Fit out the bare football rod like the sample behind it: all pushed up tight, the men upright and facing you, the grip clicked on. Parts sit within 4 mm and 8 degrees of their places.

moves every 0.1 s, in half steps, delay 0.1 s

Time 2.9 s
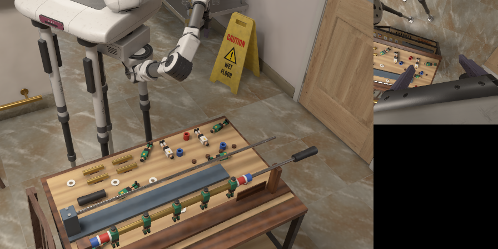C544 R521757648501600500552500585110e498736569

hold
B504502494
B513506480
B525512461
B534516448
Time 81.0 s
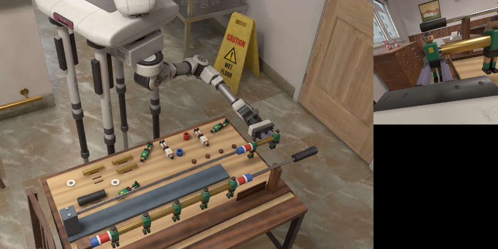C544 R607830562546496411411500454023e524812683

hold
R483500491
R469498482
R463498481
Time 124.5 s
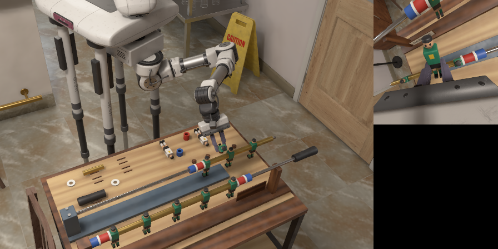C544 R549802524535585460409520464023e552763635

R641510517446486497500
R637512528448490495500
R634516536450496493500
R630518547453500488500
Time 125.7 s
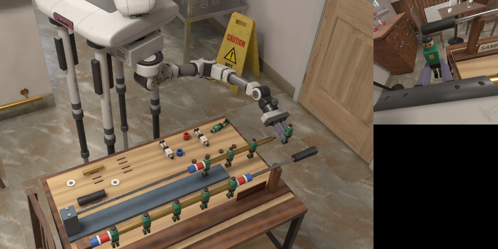C544 R620816560543537417411501454023e533810674

R549550594
R515548568
R482544533
R449536489
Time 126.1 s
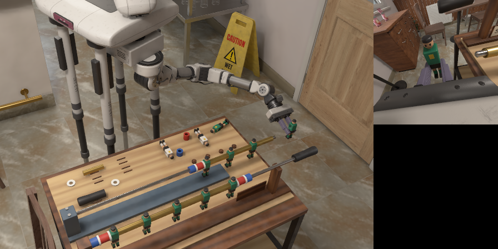C544 R624826574543537418411501454023e527818676

R430526459
R432516449500500500500
R450508459
R474504475
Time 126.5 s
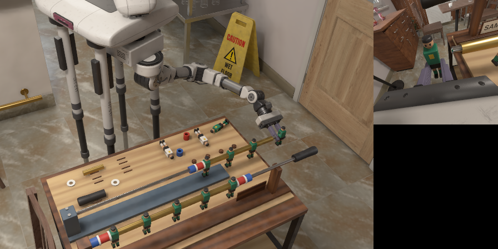C544 R612830566543537418411501454023e524819679

hold
hold
hold
R500500500
R496500497
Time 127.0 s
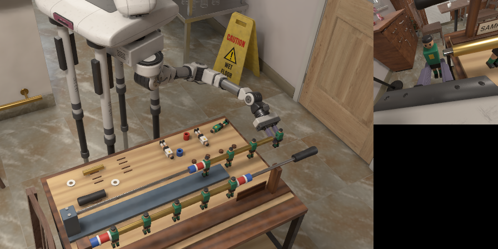C544 R611830565543537418411501454023e524819679

R492500497
R490500496
R490500496
R489500494
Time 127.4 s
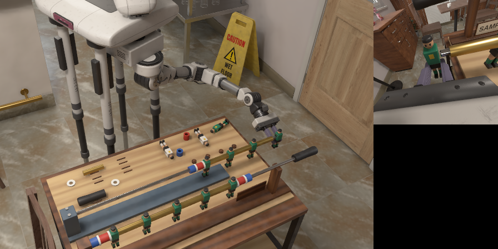C544 R609830564543537418411501454023e524819680

R489500494
R489498494
R491498494
hold
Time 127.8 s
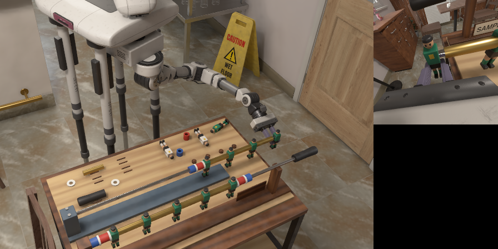C544 R607830563543537418411501454023e523819680

hold
hold
R481500491
R467500482
R461500479
